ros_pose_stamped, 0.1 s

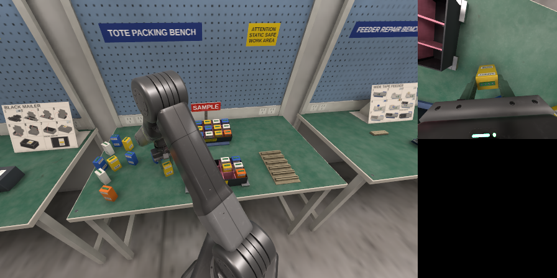R 357 459 75, 0 0 -100, -79 61 0, 45. Base. Camera -90 35 727, 72 29 -63, 38 -93 0
pose: {position: {x: 0.3570, y: 0.4595, z: 0.0755}, orientation: {x: -0.441, y: 0.897, z: -0.002, w: 0.000}}
gripper: {position: 0.0451}
base: {forward: 0.0000, left: 0.0000, turn_left: 0.000}

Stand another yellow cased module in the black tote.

pose: {position: {x: 0.3574, y: 0.4582, z: 0.1076}, orientation: {x: -0.441, y: 0.897, z: -0.002, w: 0.000}}
gripper: {position: 0.0340}
base: {forward: 0.0002, left: 0.0000, turn_left: 0.000}
